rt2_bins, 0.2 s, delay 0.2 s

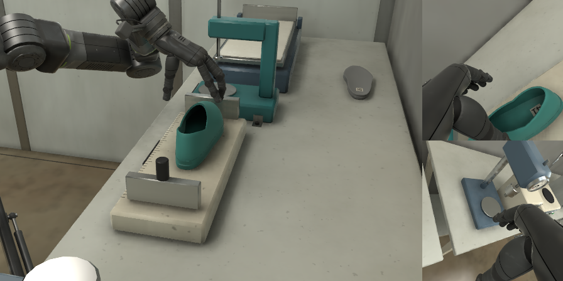R 512 35 339, 0 0 -100, 100 0 0, 96, tips 15 -12 123, 21 106 124, 4 106 125, -13 107 122, -28 104 102. L 297 508 178, 5 10 -99, -73 -68 -11, 96, tips 15 11 124, 21 -105 125, 4 -105 126, -13 -105 122, -28 -99 105. Camera 1129 34 580, -75 47 -47, 53 85 1

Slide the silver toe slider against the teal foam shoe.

0 128 128 128 128 128 128 0 128 128 128 128 128 128 128 128 128 128 128 128 128 128 128 155 101 126 132 138 116 0 128 128 128 128 128 128 128 128 128 128 128 128 128 128 128
